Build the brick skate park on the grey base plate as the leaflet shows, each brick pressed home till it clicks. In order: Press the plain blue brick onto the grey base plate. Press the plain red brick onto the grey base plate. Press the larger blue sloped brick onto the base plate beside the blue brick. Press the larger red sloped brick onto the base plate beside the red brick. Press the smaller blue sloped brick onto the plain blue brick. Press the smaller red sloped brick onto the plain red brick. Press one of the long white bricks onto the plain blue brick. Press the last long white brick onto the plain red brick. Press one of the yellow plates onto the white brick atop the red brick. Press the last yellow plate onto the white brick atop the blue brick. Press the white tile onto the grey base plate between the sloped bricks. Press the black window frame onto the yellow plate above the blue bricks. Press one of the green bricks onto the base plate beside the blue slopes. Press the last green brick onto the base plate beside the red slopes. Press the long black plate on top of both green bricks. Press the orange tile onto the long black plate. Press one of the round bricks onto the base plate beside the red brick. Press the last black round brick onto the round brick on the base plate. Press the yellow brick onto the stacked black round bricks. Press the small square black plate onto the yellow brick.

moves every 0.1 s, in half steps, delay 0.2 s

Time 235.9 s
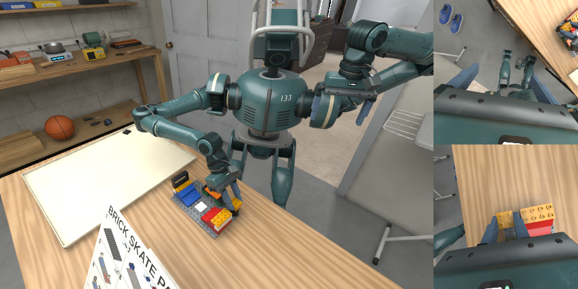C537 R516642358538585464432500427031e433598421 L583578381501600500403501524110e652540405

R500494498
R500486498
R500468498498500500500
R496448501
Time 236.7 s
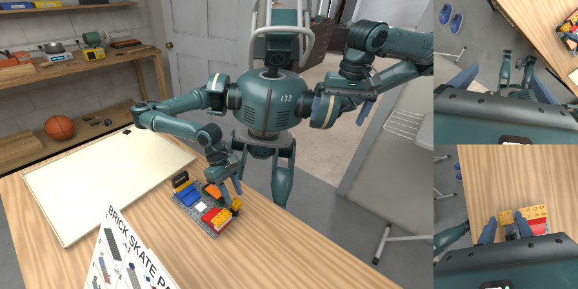C537 R514633360537586465432500426041e432594423 L583578381501600500403501524110e652540405

R406482589507492509500
R404490591509492507500
R402494593509492507500
R404496591509492509500
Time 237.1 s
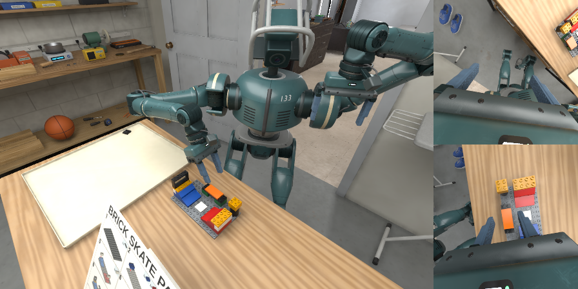C537 R496625376534589471436499423050e423592442 L583578381501600500403501524110e652540405

R404500591509492509500
R402502593509492509500
R402502593509492509500
R402504593509492509500
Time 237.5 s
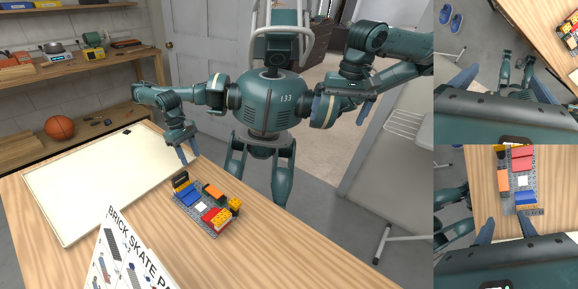C537 R475624395530593477440500420050e419593469 L583578381501600500403501524110e652540405

R402506593507492509500e531510609
R400506592507492509500e534514597
R400508590507492509500e542512586
R400510590507492511500e543510574
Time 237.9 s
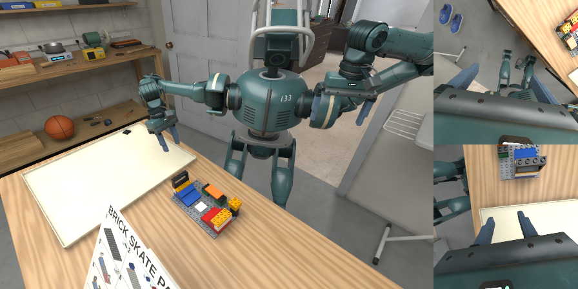C537 R454625414525595483445500417050e424594494 L583578381501600500403501524110e652540405

R402512591509492511500
R402512591507492511500e543488562
R402514593507494511500e547462556
R400516592507494511500e543448546
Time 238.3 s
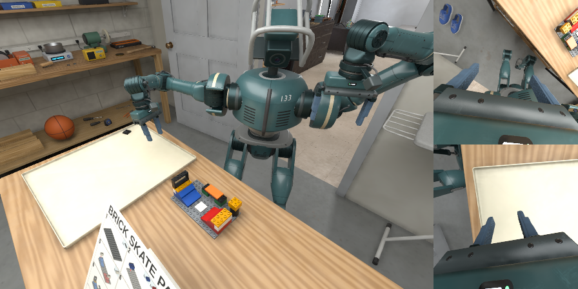C537 R433626433519598489450499413050e432596510 L583578381501600500403501524110e652540405

R400516590507492511500e534460532
R400518590507492511500e525480523
R402522589507492511500e516498516
R405526587505492511500
